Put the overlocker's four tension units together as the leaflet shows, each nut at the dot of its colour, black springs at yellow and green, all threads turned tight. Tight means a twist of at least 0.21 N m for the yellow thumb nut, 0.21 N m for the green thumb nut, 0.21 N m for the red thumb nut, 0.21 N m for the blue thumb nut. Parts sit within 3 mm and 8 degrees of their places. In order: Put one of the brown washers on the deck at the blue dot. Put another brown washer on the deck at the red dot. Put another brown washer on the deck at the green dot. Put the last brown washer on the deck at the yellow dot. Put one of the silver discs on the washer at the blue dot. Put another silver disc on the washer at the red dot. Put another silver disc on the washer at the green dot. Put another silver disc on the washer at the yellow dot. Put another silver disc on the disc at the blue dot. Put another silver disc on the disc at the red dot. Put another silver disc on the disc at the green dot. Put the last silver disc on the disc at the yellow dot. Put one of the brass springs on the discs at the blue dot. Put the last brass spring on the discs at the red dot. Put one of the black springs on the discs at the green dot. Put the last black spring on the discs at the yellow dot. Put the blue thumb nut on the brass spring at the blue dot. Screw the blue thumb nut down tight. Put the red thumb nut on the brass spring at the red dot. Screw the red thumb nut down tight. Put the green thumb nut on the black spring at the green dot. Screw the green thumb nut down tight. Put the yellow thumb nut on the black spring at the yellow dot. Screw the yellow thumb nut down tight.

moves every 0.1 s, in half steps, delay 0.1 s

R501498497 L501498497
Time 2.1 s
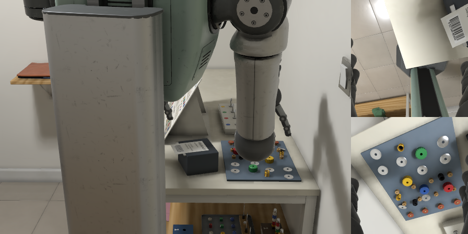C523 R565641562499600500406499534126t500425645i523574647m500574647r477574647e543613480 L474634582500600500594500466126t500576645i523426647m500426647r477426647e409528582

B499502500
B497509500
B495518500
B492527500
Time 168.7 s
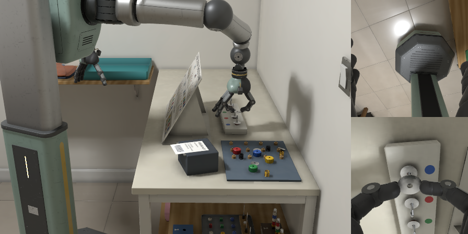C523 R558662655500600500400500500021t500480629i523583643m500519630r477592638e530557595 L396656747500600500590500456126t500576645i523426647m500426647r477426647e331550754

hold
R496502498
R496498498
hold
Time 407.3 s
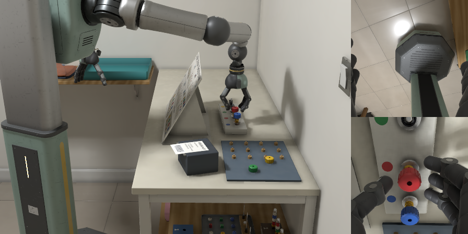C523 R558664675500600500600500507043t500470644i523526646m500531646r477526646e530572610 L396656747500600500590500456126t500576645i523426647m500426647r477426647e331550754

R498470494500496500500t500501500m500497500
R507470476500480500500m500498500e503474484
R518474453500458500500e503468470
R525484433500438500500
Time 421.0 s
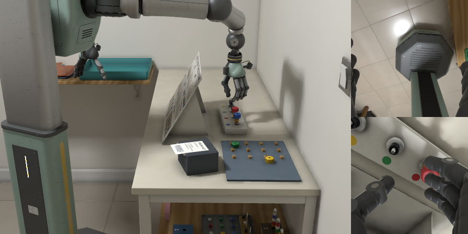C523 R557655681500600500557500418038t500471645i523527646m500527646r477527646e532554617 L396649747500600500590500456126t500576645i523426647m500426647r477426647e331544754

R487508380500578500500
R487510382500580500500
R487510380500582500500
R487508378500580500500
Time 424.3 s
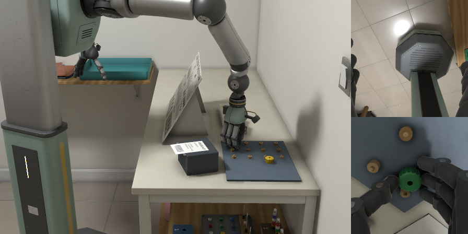C523 R552677615500600500435500424026t500478645i523519646m500522647r477519646e521548574 L396649747500600500590500456126t500576645i523426647m500426647r477426647e331544754

R498494498
R498486498i500498500m500493498r500497500
R498478500m500492498
R498476500m500491498
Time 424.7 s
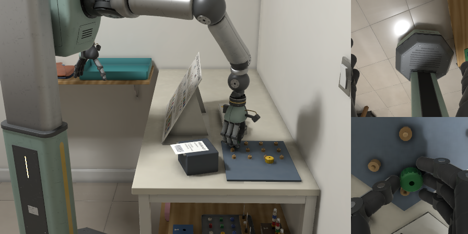C523 R552676614500600500435500424025t500480644i523517646m500523647r477518645e521548573 L396649747500600500590500456126t500576645i523426647m500426647r477426647e331544754

R496472498i500499500
R498468500r500499500
R498472498
hold
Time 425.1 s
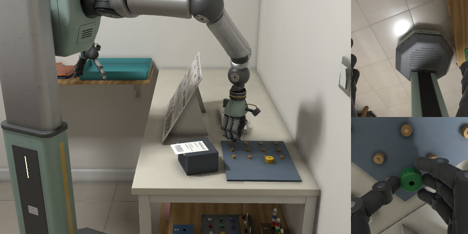C523 R552670615500600500435500424025t500480644i523516646m500523647r477516646e519546570 L396649747500600500590500456126t500576645i523426647m500426647r477426647e331544754

hold
hold
hold
R498488500
R498474502
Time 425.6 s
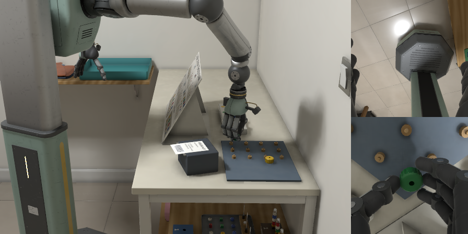C523 R552669614500600500435500424025t500480644i523516646m500523647r477516646e519546569 L396649747500600500590500456126t500576645i523426647m500426647r477426647e331544754

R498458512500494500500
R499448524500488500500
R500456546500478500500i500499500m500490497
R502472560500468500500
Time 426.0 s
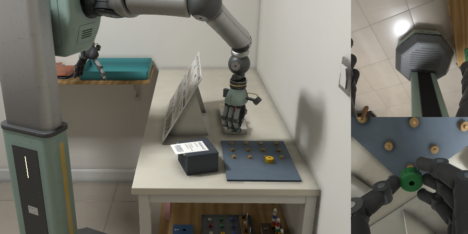C523 R552660618500600500440500420025t500480644i523516646m500523647r477516646e518544568 L396649747500600500590500456126t500576645i523426647m500426647r477426647e331544754

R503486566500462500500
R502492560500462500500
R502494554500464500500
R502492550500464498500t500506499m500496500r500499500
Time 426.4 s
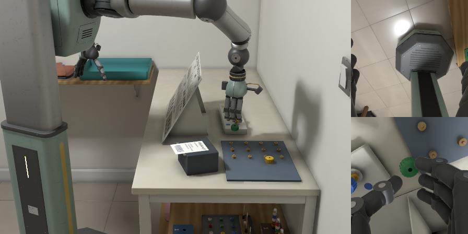C523 R553657630499600500461500408019t500482644i523515646m500519646r477516646e522547575 L396649747500600500590500456126t500576645i523426647m500426647r477426647e331544754

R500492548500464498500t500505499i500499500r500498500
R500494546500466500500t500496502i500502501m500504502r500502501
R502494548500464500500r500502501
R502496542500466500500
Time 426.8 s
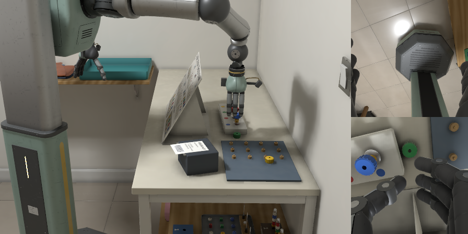C523 R554656641500600500486500401011t500487643i523515646m500515646r477515646e525549582 L396649747500600500590500456126t500576645i523426647m500426647r477426647e331544754

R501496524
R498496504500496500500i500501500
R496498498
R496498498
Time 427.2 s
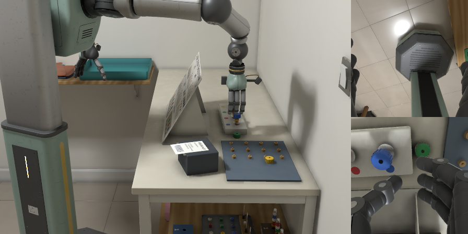C523 R555656647499600500502500400018t500482644i523517646m500518646r477517646e527551587 L396649747500600500590500456126t500576645i523426647m500426647r477426647e331544754

hold
Rt500498500i500502500m500502500r500502500
R500500494500512500500t500494500i500505500m500505500r500506500
R501502488500528498500t500492500i500508500m500508500r500508500
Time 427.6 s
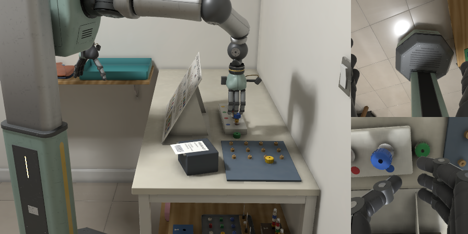C523 R554656647499600500501500400020t500481645i523518646m500518646r477518646e527551587 L396649747500600500590500456126t500576645i523426647m500426647r477426647e331544754

R501504480500552498500
R503504476500572500500m500504500
R503506476500580500500
R503510480500582500500
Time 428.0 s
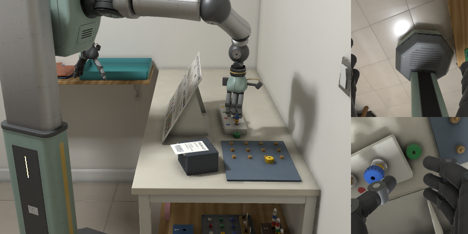C523 R556657643500600500459500409033t500474645i523525646m500525646r477525646e526550585 L396649747500600500590500456126t500576645i523426647m500426647r477426647e331544754

R501514484500582500500
R501518488500584498500
R500526492500574498500
R498534498500556500500
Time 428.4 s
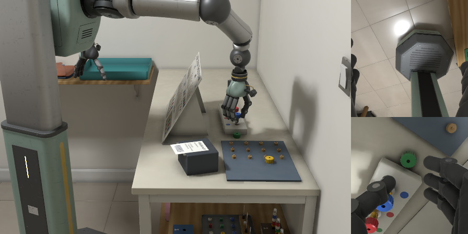C523 R556661640500600500418500443034t500473645i523525646m500525646r477525646e526550584 L396649747500600500590500456126t500576645i523426647m500426647r477426647e331544754

R498540500500534500500
R498542502
R498532502
R498518500
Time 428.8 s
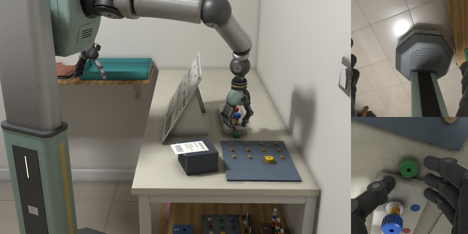C523 R557671640500600499405500468034t500473645i523525646m500525646r477525646e527553587 L396649747500600500590500456126t500576645i523426647m500426647r477426647e331544754

R496506500
hold
hold
hold
R500508498500502500500
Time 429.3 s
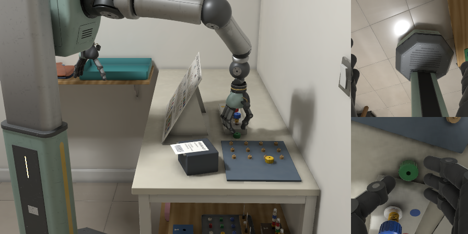C523 R556672640500600499405500468034t500473645i523525646m500525646r477525646e527554588 L396649747500600500590500456126t500576645i523426647m500426647r477426647e331544754

R500518496500504500500
R498524498
R496522498
R498516500
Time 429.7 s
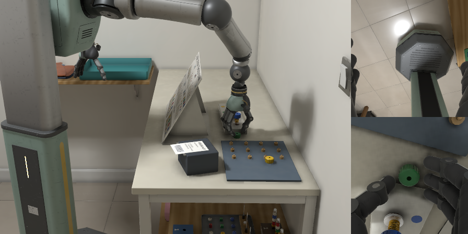C523 R557676640500600499405500469034t500473645i523525646m500525646r477525646e528556590 L396649747500600500590500456126t500576645i523426647m500426647r477426647e331544754

R498510498
R498504498
hold
hold
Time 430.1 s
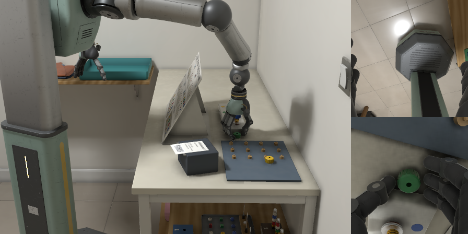C523 R557679640500600499405500469034t500473645i523525646m500525646r477525646e528557591 L396649747500600500590500456126t500576645i523426647m500426647r477426647e331544754

Rt500501500i500499500m500499500r500499500
Rt500504500i500495500m500495500r500495500
hold
Rt500501500i500499500m500499500r500499500
Rt500505499i500498499m500498499r500498499
Rt500510498i500496499m500495499r500496499
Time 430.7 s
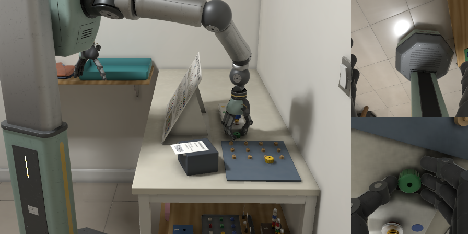C523 R557679640500600499405500469028t500476645i523522646m500522647r477521646e528557591 L396649747500600500590500456126t500576645i523426647m500426647r477426647e331544754

Rt500509498m500495499
R496492496t500505499i500498500r500498500
R496484494t500504499i500498500m500493499r500498500
R498476494t500504499i500498500m500492498r500498500
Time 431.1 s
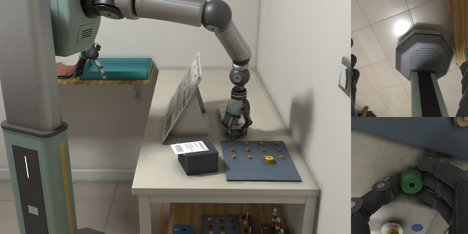C523 R557679640500600499405500469025t500480644i523518646m500523647r477518646e528557591 L396649747500600500590500456126t500576645i523426647m500426647r477426647e331544754

R498472492t500505499
R498468494i500498500m500491498r500498500
R498470496t500506499
R498480498t500506498r500498500
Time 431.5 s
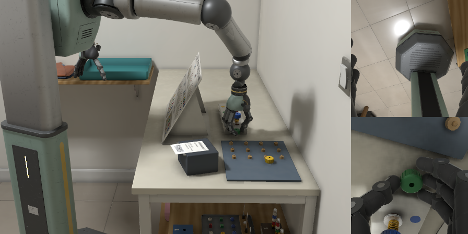C523 R557674638500600499405500469025t500480644i523517646m500523647r477517646e527554588 L396649747500600500590500456126t500576645i523426647m500426647r477426647e331544754

Rt500507498i500498500m500490498
Rm500490497
Rt500508498m500489497r500499500
R496496498
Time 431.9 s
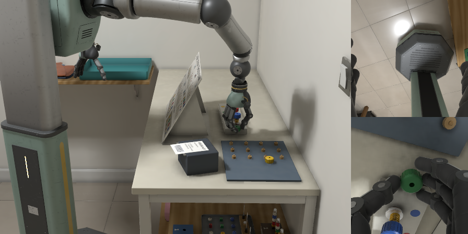C523 R557671638500600499405500469024t500481644i523515646m500523647r477515646e527553587 L396649747500600500590500456126t500576645i523426647m500426647r477426647e331544754

R496488498
R498474498t500506498m500491498
R498456500
R496444504500494500500t500504499i500501500r500501500
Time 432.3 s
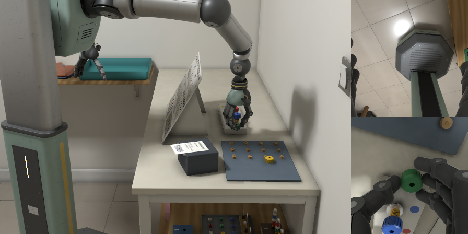C523 R557668638500600499405500469024t500481645i523514646m500523648r477514646e527552586 L396649747500600500590500456126t500576645i523426647m500426647r477426647e331544754

R497448514500482500500m500492498
R499460524500470500500t500503499
R499472530500464500500i500501500
R499482530500462500500m500491497
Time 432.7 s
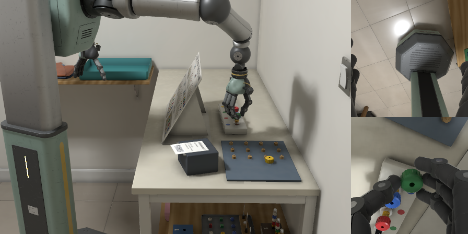C523 R557658642500600500411500454025t500480645i523515646m500523648r477515646e526550584 L396649747500600500590500456126t500576645i523426647m500426647r477426647e331544754

R499488530500464500500m500490497
R499490528500464500500t500505498
R499492526500462500500t500507498i500499500m500490497r500499500
R499494524500464500500t500508497i500498499
